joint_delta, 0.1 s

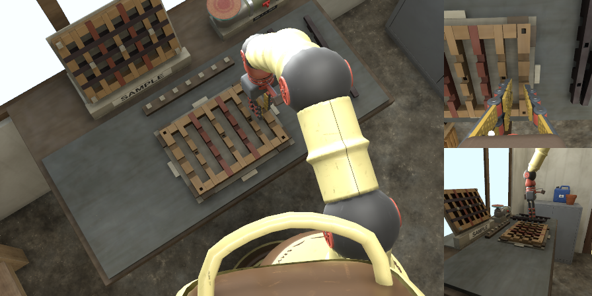R joints -8 32 38 81 -4 37 -14, 568 63 97, -14 -6 -99, 42 -91 0, 21. Torso joints 410. Camera 73 236 1479, 28 -3 -96, -15 -99 -1

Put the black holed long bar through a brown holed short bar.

R549527479456508502434499
